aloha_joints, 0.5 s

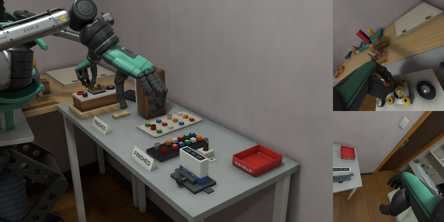R joints 83 138 -54 139 89 -74 48, 262 -479 343, 1 -1 -100, 77 -63 1, 60, tips 15 9 124, 21 84 125, 4 84 125, -12 85 122, -27 87 109. L joints 95 67 -104 109 72 -111 160, 397 384 117, 0 0 -100, 47 -88 0, 10, tips 15 -33 124, 23 -57 126, 6 -59 125, -9 -40 61, -21 -40 55. Torso joints 266. Base. Camera -43 -1186 645, 43 82 -39, 88 -47 -3
[1.654, 1.170, -1.819, 1.902, 1.264, -1.933, 2.795, 0.10, 0.015, -0.033, 0.124, 0.023, -0.057, 0.126, 0.006, -0.059, 0.125, -0.009, -0.040, 0.061, -0.021, -0.040, 0.055, 1.456, 2.401, -0.944, 2.433, 1.561, -1.294, 0.834, 0.62, 0.015, 0.009, 0.124, 0.021, 0.084, 0.125, 0.004, 0.084, 0.125, -0.012, 0.085, 0.122, -0.027, 0.087, 0.109, 0.266, 0.000, 0.000, 0.000]

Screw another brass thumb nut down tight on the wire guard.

[1.712, 1.486, -1.923, 2.267, 0.765, -1.554, 1.955, 0.00, 0.016, -0.047, 0.120, 0.022, -0.049, 0.123, 0.006, -0.055, 0.123, -0.010, -0.041, 0.057, -0.021, -0.041, 0.052, 1.456, 2.401, -0.944, 2.433, 1.561, -1.294, 0.834, 0.63, 0.015, 0.009, 0.124, 0.021, 0.085, 0.126, 0.004, 0.085, 0.125, -0.012, 0.085, 0.122, -0.027, 0.087, 0.109, 0.266, 0.000, 0.000, 0.000]
